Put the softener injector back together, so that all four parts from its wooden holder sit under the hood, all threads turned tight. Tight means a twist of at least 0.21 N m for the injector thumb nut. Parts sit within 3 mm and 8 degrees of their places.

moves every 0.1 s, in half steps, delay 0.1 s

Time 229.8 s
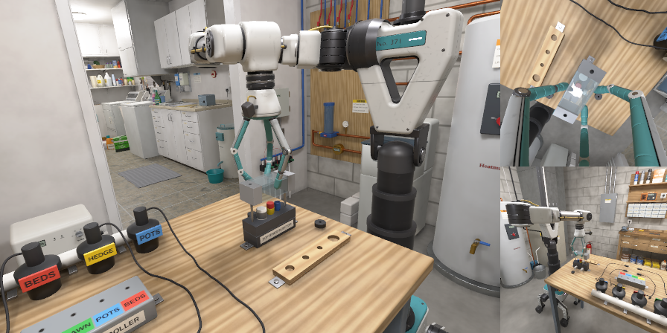C518 R503554399498600500435498576051t500459699i523515698m477516698e469474479

R503528500t500516497i494490498m505490498e498510507
R503548500i494489498e498516504
R503558500t500514498i496490498m504491498
R503556500t500513498i498491498m502491498
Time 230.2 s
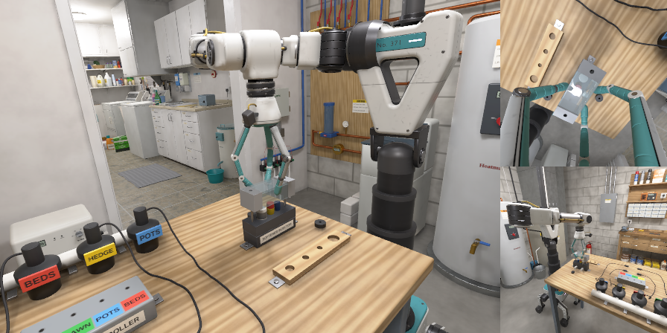C518 R503559399498600500435499576050t500460699i522515698m477515698e469475479

R503544500t500512498i499492499m501492499
R503528500m500493499
Rt500509499i499494499m500495499
Rt500503500i500498500m500498500
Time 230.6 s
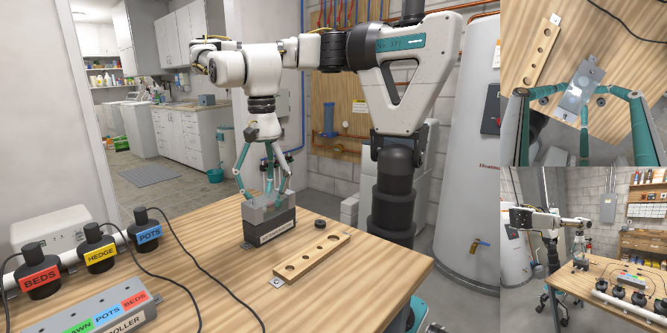C518 R503566399498600500435498576051t500459699i523515698m477515698e469478478

Rt500499500i501500500m499500500
Rt500499500i501501500m499500500
Rt500499500i502501500m498501500
Rt500498500i503501500m497501500
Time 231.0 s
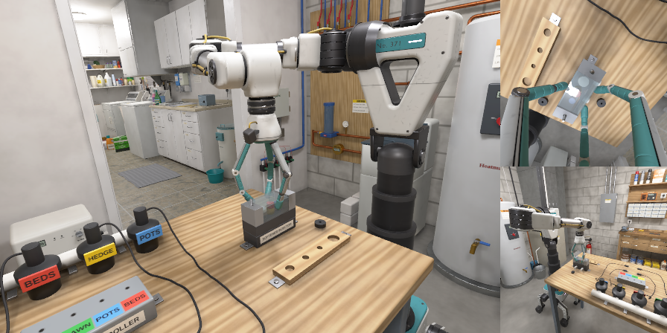C518 R503566399498600500435499576054t500457699i523517698m476516698e469478478

R504498499t500495500i507503500m492504500
Rt500492500i514506501m487506501
Rt500495500i513505501m488506501
Rt500499500m492503501
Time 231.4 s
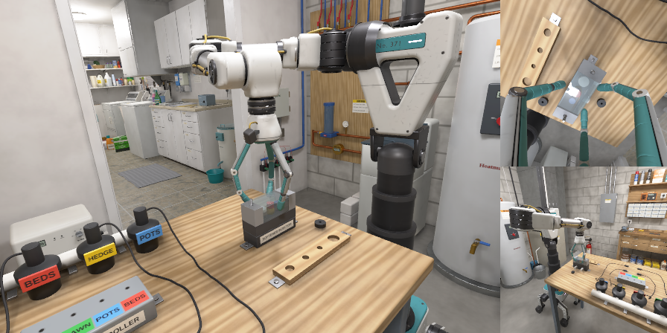C518 R503566399498600500435498576074t500450699i534521699m465521699e469478478

Rt500503500
Rt500504500
hold
hold
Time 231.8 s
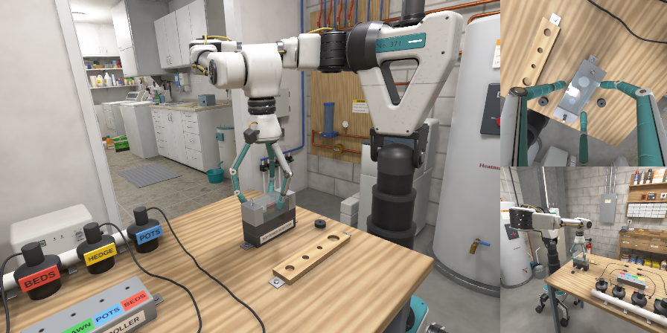C518 R503566399498600500435498576079t500453699i539523699m460523699e469478478

hold
R503478500
R508458501500498500500t500503500i498499500m502499500
R528438502500488500500t500508500i493496500m507496500
R555434505500474500500t500512500i490494500m510494500
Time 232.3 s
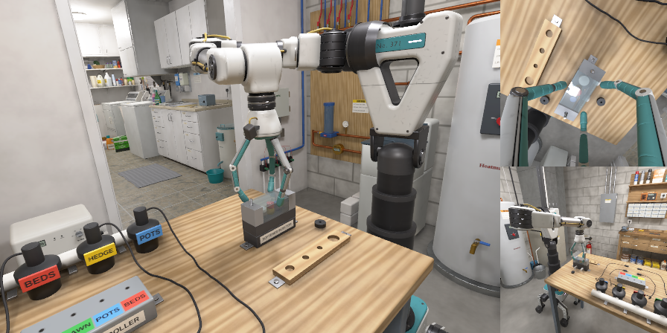C518 R504563399498600500435499576076t500456699i538522699m461522699e469478478

R593452506500444500500t500512500i490494500m510494500
R622478505502418499500t500511500i490494500m510494500e502484448
R637516507502394499500t500504499i494497499m506497499
R634546507503384497500t500501500i499500500m501500500
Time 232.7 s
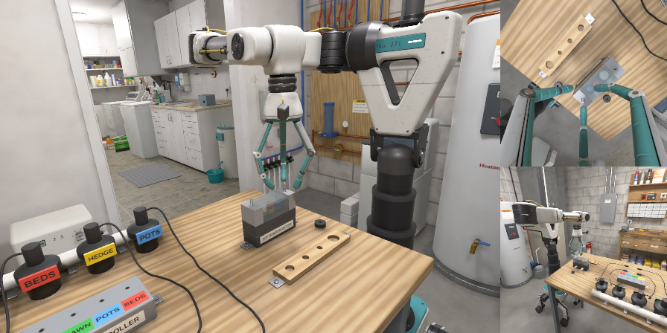C518 R518556400498600499415499552046t500471699i525515699m474515699e469474474

R610580507503388497500t500500501i499500500m501499500
R582600505502400499500t500508499i490494498m510494498
R551600503500430497500t500501500i499499500m501499500
R527584503499456498500t500504499i497498499m504498499e504544483
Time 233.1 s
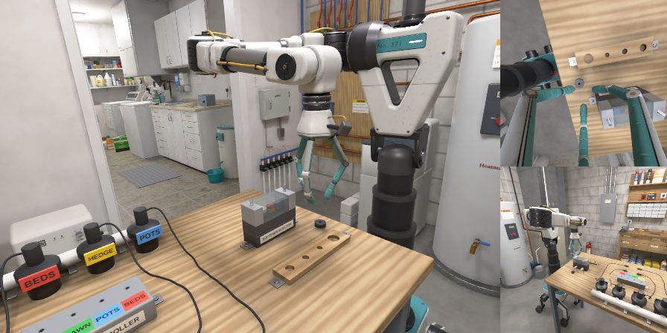C518 R535571401499600500400499490033t500475698i519511698m481511698e471481458

R513552502t500498501i505502502m496502502
hold
hold
hold
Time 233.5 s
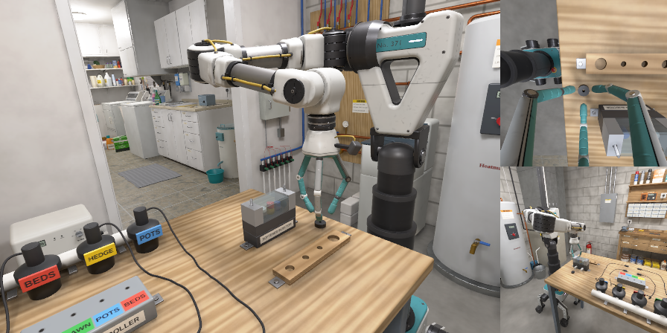C518 R537577401500600500402500482040t500474699i523513700m477513700e471484457

hold
R503514500i499500500m501499500
R502530499t500505499i493497498m507496498
R502542499t500501500i498499500m501500500
R502540499
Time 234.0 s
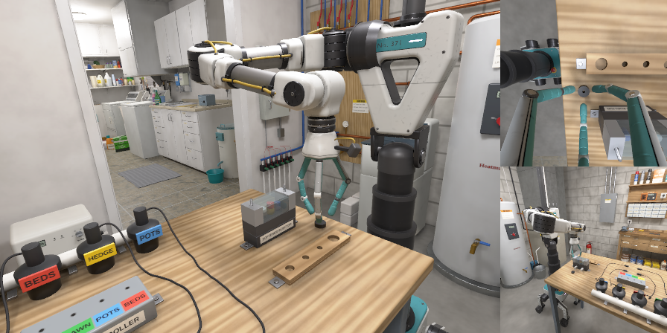C518 R537579401500600500402500482037t500475699i522512699m479512699e471486457

R503528500m497502501
Ri501501500
hold
Rt500502500i497498500m503498500
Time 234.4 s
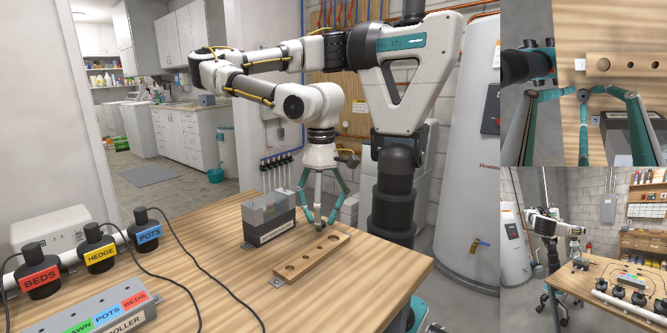C518 R536585401500600500402500482037t500475699i521512700m479513700e471489456

Rt500505500i496497500m505497500
Ri496497500
Rt500505500i496498500m505497500
Rt500505500i496498500m505497500
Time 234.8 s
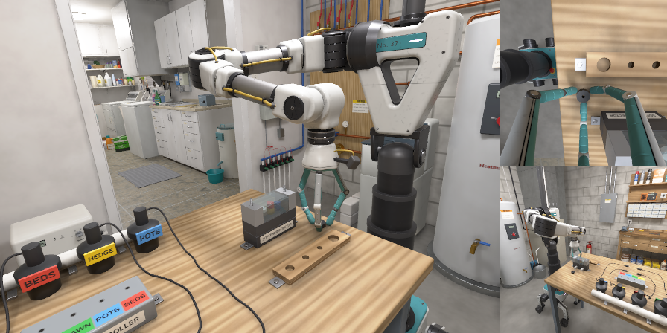C518 R536585401500600500402500482028t500479699i518510699m483510700e471489456

Rt500505500i496498500m505497500
Rt500502499i496498498m504498498
Rt500506497i491495496m509495496
Ri490494496m510494496
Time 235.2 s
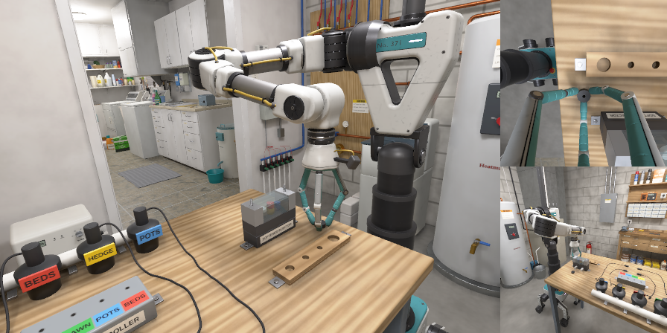C518 R536585401500600500402500482024t500482700i516509700m485509700e471489456

Rt500506498i491495497m509495497
hold
hold
R503476500
R501450502
